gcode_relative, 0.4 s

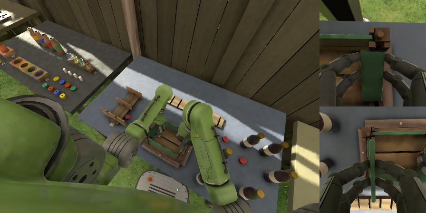R 331 -34 167, 0 -3 -100, 19 98 -3, 2, tips 19 -8 146, 18 9 146, -18 9 146, -18 -9 146. L 345 148 71, -49 9 -87, 20 98 -1, 37, tips 18 26 147, 18 -27 146, -18 -27 146, -18 26 146. Base. Camera 97 22 804, 49 16 -85, 32 -95 0

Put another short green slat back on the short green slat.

T1 G91 G1 X0.0 Y0.0 Z0.0 A0.0 B0.0 C0.0 S0.0
T2 G91 G1 X1.1 Y7.1 Z1.0 A0.0 B0.0 C0.0 S21.8
